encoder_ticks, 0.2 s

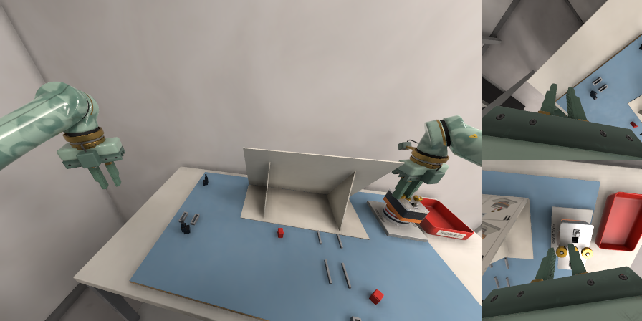R joints 100 72 -85 66 -131 117 -42, 489 -584 132, 0 0 -100, -4 -100 0, 26. L joints 99 41 -69 76 140 -142 -76, 576 298 209, 0 0 -100, 25 -97 0, 20. Torso joints 285. Base. Head -8 31. Camera 177 -13 493, 85 -12 -52, -14 -99 0
3182,2862,1085,2803,553,3381,1567,26,3173,2512,1268,2909,3639,427,1182,20,285,0,0,2048,1957,2401

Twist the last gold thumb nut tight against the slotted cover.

3204,2864,1054,2807,568,3370,1255,26,3173,2512,1268,2910,3639,427,1182,20,285,0,0,2048,1957,2401
